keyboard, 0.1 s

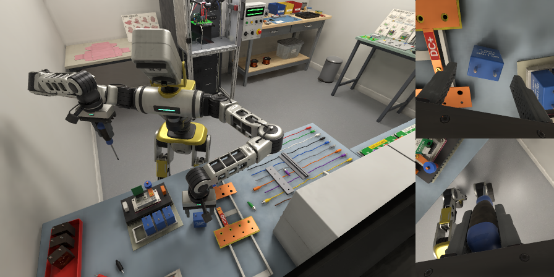R -383 509 558, 0 100 0, -99 0 11, 29. L -28 711 346, 0 100 0, -100 0 -10, 75. Base. Camera 807, 0 69 72, 100 0 0

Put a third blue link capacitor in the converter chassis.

R> x29 L> f13
